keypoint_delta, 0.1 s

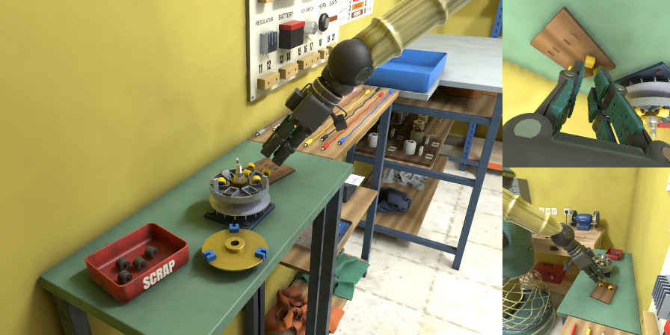R 48 371 801, -59 80 9, -15 0 -99, 17. Camera 1294, 0 46 89, 100 1 0

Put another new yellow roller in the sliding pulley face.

R491515501501499507499499495
